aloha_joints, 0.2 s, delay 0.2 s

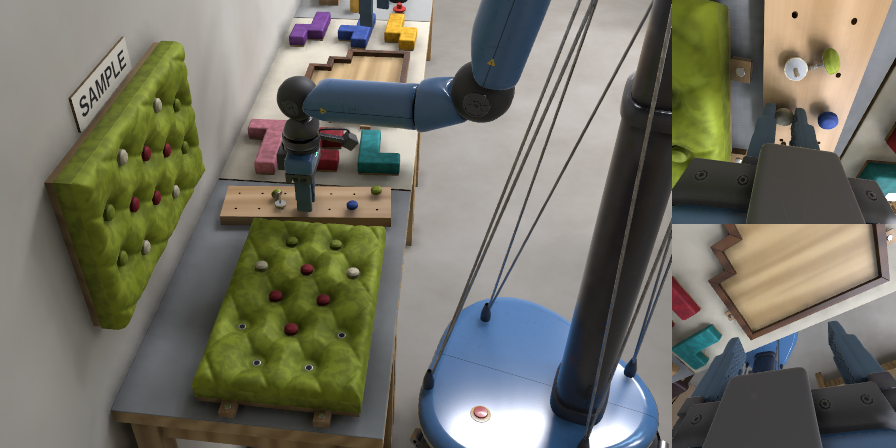R joints 6 14 100 0 -114 -6, 506 -259 219, 0 0 -100, 0 -100 0, 94. L joints 3 4 81 0 -85 11, 457 236 44, 0 -1 -100, 25 -97 1, 20. Torso joints 845. Base. Camera -65 1231 886, 33 -71 -63, -92 -40 -3
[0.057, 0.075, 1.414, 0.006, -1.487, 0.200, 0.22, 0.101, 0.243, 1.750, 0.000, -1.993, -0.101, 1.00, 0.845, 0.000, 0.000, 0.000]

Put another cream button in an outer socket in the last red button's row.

[0.058, 0.060, 1.493, 0.006, -1.552, 0.199, 0.00, 0.101, 0.242, 1.751, 0.000, -1.993, -0.101, 1.00, 0.845, 0.000, 0.000, 0.000]
